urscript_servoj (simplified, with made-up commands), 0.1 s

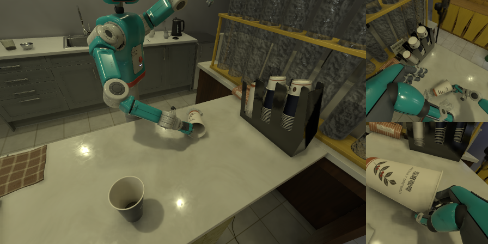R joints 41 45 -65 65 111 -29 -17, 387 -156 1046, -9 54 -84, 98 19 1, 6, tips 10 23 82, 14 39 83, 3 39 83, -8 39 81, -19 40 72. L joints 126 26 -67 65 104 -98 89, 351 42 1531, -11 -73 -67, -88 -25 41, 63, tips 10 8 81, 14 -69 82, 3 -70 83, -8 -70 80, -19 -69 68. Torso joints 622. Camera 498 -705 1568, -18 74 -65, 96 29 6
right: servoj([0.7184, 0.7777, -1.1290, 1.1282, 1.9394, -0.5014, -0.2893])
right: rq_move(233)
right: set_thumb([0.010, 0.023, 0.082])
right: set_index([0.014, 0.039, 0.083])
right: set_middle([0.003, 0.039, 0.083])
right: set_ring([-0.008, 0.039, 0.081])
right: set_little([-0.019, 0.040, 0.072])
left: servoj([2.1904, 0.4617, -1.1736, 1.1325, 1.8110, -1.7042, 1.5522])
left: rq_move(0)
left: set_thumb([0.010, 0.008, 0.081])
left: set_index([0.014, -0.069, 0.082])
left: set_middle([0.003, -0.070, 0.083])
left: set_ring([-0.008, -0.070, 0.080])
left: set_little([-0.019, -0.069, 0.068])
set_torso([0.622])

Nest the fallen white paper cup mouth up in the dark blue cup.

right: rq_move(255)
right: set_thumb([0.010, 0.028, 0.082])
right: set_index([0.014, 0.033, 0.083])
right: set_middle([0.003, 0.032, 0.083])
right: set_ring([-0.008, 0.033, 0.081])
right: set_little([-0.018, 0.034, 0.072])
